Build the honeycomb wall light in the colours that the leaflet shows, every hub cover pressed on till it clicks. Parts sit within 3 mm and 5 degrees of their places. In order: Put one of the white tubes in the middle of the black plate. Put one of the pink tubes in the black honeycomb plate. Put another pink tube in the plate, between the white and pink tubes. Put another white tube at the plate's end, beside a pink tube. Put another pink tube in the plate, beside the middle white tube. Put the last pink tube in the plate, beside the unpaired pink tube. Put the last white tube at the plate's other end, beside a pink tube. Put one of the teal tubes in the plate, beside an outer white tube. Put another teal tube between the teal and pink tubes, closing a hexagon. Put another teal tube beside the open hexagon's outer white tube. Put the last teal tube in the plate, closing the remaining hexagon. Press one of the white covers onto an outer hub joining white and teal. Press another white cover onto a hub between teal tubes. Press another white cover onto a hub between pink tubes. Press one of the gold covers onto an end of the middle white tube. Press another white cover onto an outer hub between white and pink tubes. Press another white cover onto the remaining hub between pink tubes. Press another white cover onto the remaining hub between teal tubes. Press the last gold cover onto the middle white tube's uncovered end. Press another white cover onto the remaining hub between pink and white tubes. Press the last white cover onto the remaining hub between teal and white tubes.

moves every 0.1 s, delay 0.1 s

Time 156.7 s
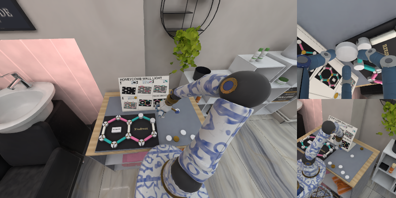C547 R518658360469594515420483442034t500470646i525516646m486508642e560541297 E496547

R448512473
R449512474
R452512475
R459513479
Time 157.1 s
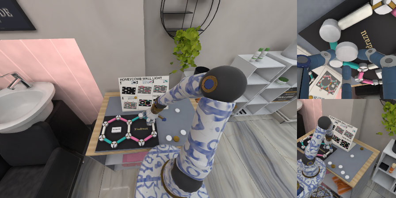C547 R495663348469594515420483442034t500470646i525516646m486508642e547539300 E496547

R468514483
R478515487
R486515491
R493509496
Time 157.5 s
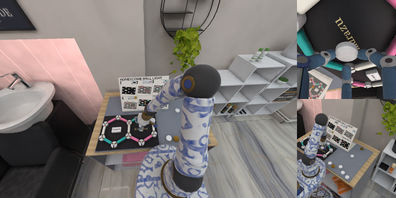C547 R482671341469594515420483442034t500470646i525516646m486508642e533541305 E496547

R499502499
hold
hold
R500500500
R500502500
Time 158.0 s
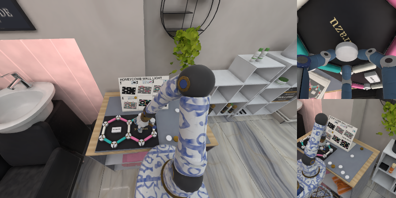C547 R482671341469594515420483442034t500470646i525516646m486508642e533541306 E496547

R500504500
R500505500500499499500
R500505500
R500505500500500500500
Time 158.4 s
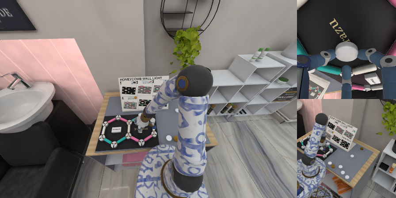C547 R482673340469594515421483442034t500470646i525516646m486508642e532542307 E496547

R500505500
R500505500
R500505500
hold
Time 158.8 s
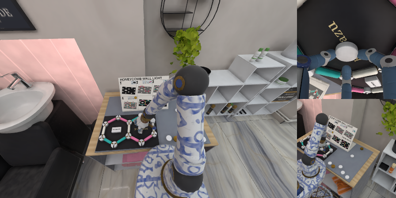C547 R482675341469594515421483442034t500470646i525516646m486508642e531544309 E496547

R500501500
hold
hold
Rt500508498i493492497
Rt500503499i498496499
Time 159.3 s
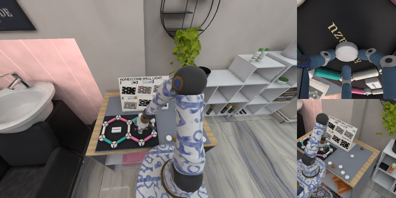C547 R482676341469594515421483442034t500470646i525516646m486508642e530544310 E496547

Rt500499500i501500500
Rt500499500i501500500m499501500
Rt500498500i502500500m498501500
Rt500498500i502501500m497502501
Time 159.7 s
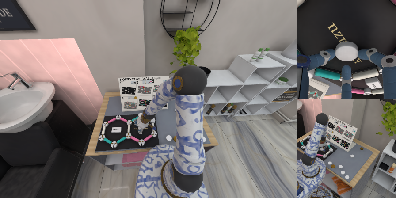C547 R482676341469594515421483442037t500468647i527517647m486509642e530544310 E496547

Rt500494500i505502500m492505502
Rt500494500i506503500m487507503
Rt500494500i504501500m487507503
Rt500496500m490506502
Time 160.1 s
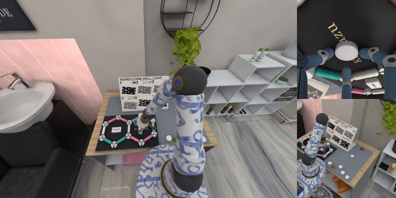C547 R482676341469594515421483442048t500464646i530518647m479513644e530544310 E496547

R501499500t500496500m494504501
R501492500i502500500m496502501
R500486500499500499500t500500501i501500500
R500484499497500495500t500503500
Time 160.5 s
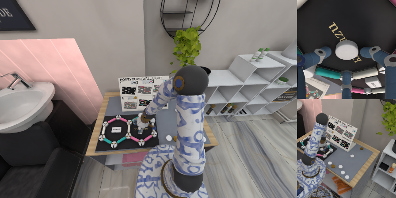C547 R482674341469594515421483442060t500460646i532519647m469518646e531543308 E496547

R499484500496500491500
R499485500494500488500e476493482
R501487500493500487500
R503493499494500487500
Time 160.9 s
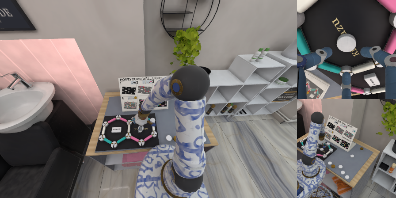C547 R482668340481598509419489443059t500462646i533519647m468518646e525539301 E496547

R505499498495501488500
R504505498496501492500
R503508499498500495500
R502506500499499497500
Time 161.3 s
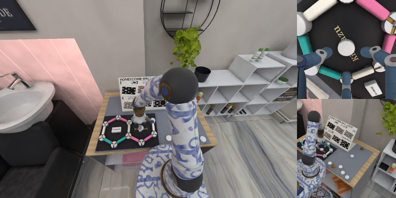C547 R484667339498600501417498444059t500462646i533519647m468518646e519540300 E496547

hold
R500500499500500500500
hold
R500501500t500502500i498499500m502499500
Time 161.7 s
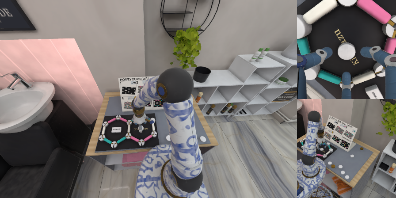C547 R485669339500600500418500443059t500462646i533519647m468518646e517541302 E496547

R500506500i497499500
R500510500t500505499i493496498m507496498
R500512500t500500501i499500500m501500500
R500513500t500504499i496497499m505497499
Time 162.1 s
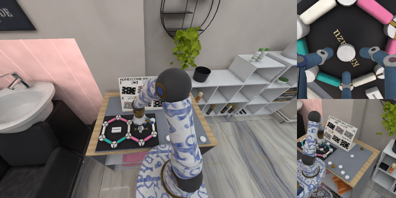C547 R485671339500600500418500443054t500465646i530517646m470517646e516542303 E496547

R500511500t500500501i501501501m499501501
R500509499t500501500
R500508500m498501501
R500506500
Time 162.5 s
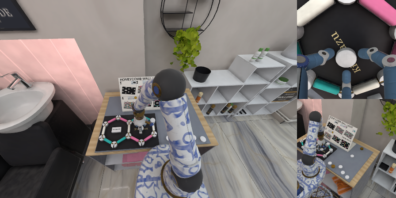C547 R485677339500600500418500443051t500466647i529517646m472517646e514545307 E496547

hold
hold
hold
Rt500505500i496497500m504498500
hold
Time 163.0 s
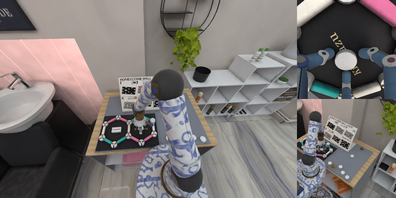C547 R485678339500600500418500443051t500466647i529517646m471517647e514546307 E496547

Rt500505500m505498500
Rt500505500i496498500m505497500
Rt500505500i496498500
Rt500505500i496498500m505497500
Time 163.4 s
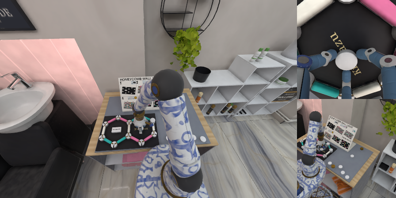C547 R485678339500600500418500443040t500473647i525514647m475515647e514546307 E496547

Rt500501499i499499499m502499499
Rt500505498i493496497m509495497
Rt500510496i487492494m515491493
Rt500513495i484490493m518490492
